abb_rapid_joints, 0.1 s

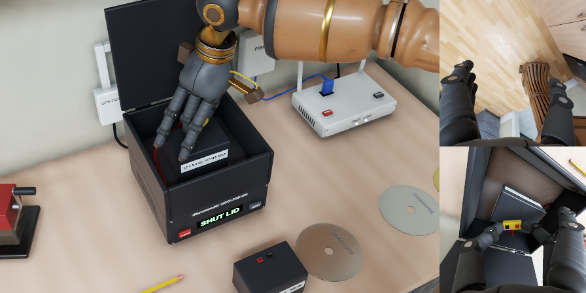R joints -7 110 85 -69 76 99, 489 -632 180, 15 0 -99, 23 97 4, 29, tips 0 -25 145, 23 82 144, 0 21 146, -23 86 141. L joints -7 143 118 138 -61 109, 435 370 216, 0 0 -100, 0 -100 0, 126, tips 0 76 145, 23 -74 147, 0 -74 147, -23 -74 147. Torso joints 658. Camera 273 -46 767, 20 -66 -72, -95 -32 2
T_ROB_R: MoveAbsJ [-6.7,110.1,84.8,-68.7,76.3,98.7], vmax, fine, tool0;
T_ROB_R: g_MoveTo 28.8;
T_ROB_R: Set_thumb [0.0,-25.2,144.7];
T_ROB_R: Set_index [23.0,82.3,143.7];
T_ROB_R: Set_middle [0.0,21.4,146.3];
T_ROB_R: Set_ring [-23.0,86.4,141.4];
T_ROB_L: MoveAbsJ [-6.5,143.4,118.3,137.6,-61.4,108.8], vmax, fine, tool0;
T_ROB_L: g_MoveTo 126.1;
T_ROB_L: Set_thumb [0.0,75.7,144.9];
T_ROB_L: Set_index [23.0,-74.1,146.5];
T_ROB_L: Set_middle [0.0,-74.1,146.5];
T_ROB_L: Set_ring [-23.0,-74.1,146.5];
Set_torso [658.2];

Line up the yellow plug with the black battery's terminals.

T_ROB_R: MoveAbsJ [-11.3,114.4,82.5,-63.5,74.9,104.0], vmax, fine, tool0;
T_ROB_R: g_MoveTo 14.2;
T_ROB_R: Set_thumb [0.0,-14.7,141.9];
T_ROB_R: Set_index [23.0,81.4,144.2];
T_ROB_R: Set_middle [0.0,6.5,141.4];
T_ROB_R: Set_ring [-23.0,84.2,142.6];
T_ROB_L: MoveAbsJ [-6.6,143.4,118.3,137.6,-61.4,108.8], vmax, fine, tool0;
